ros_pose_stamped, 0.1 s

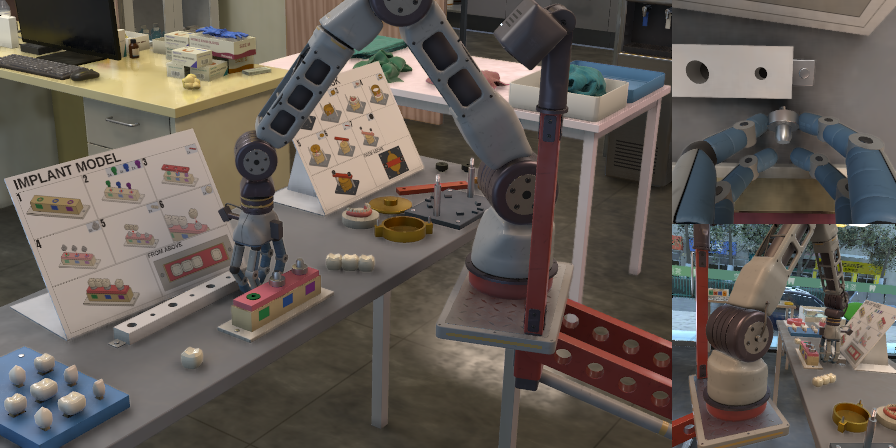R 736 197 20, 0 0 -100, -29 -96 0, 25, tips 19 -20 146, 18 20 146, -18 14 145, -18 -15 145. Base. Camera 82 1785 826, 28 -88 -37, -95 -30 0
pose: {position: {x: 0.7361, y: 0.1973, z: 0.0205}, orientation: {x: 0.989, y: -0.148, z: 0.000, w: 0.001}}
gripper: {position: 0.0247}
thumb: {thumb_x: 0.0187, thumb_y: -0.0205, thumb_z: 0.1464}
index: {index_x: 0.0184, index_y: 0.0202, index_z: 0.1463}
middle: {middle_x: -0.0184, middle_y: 0.0137, middle_z: 0.1448}
ring: {ring_x: -0.0184, ring_y: -0.0146, ring_z: 0.1447}
base: {forward: 0.0000, left: 0.0000, turn_left: 0.000}

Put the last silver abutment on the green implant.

pose: {position: {x: 0.7361, y: 0.1973, z: 0.0255}, orientation: {x: 0.989, y: -0.148, z: 0.000, w: 0.001}}
gripper: {position: 0.0087}
thumb: {thumb_x: 0.0187, thumb_y: 0.0005, thumb_z: 0.1374}
index: {index_x: 0.0184, index_y: -0.0088, index_z: 0.1323}
middle: {middle_x: -0.0184, middle_y: -0.0093, middle_z: 0.1328}
ring: {ring_x: -0.0184, ring_y: 0.0074, ring_z: 0.1337}
